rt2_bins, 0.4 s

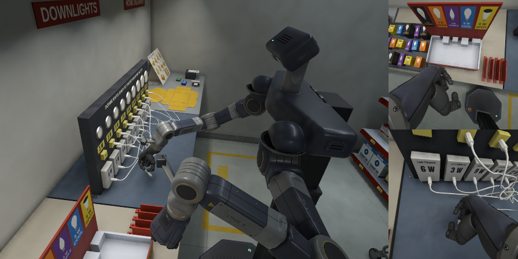R 559 -82 68, -10 38 -92, 81 -51 -30, 11, tips 18 29 107, 17 65 108, 6 44 74, -10 40 66, -21 39 59. L 355 384 301, -27 -51 -82, -69 -49 53, 11, tips 18 -29 106, 18 -66 107, 6 -44 74, -10 -40 66, -21 -39 60. Base. Camera 312 802 850, 4 -86 -50, -99 -9 8

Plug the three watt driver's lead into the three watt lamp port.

0 130 118 129 118 120 185 227 128 128 128 128 128 128 128 128 128 128 128 128 128 128 128 128 128 128 128 128 128 225 128 128 128 128 128 128 128 128 128 128 128 128 128 128 128 128 128 128
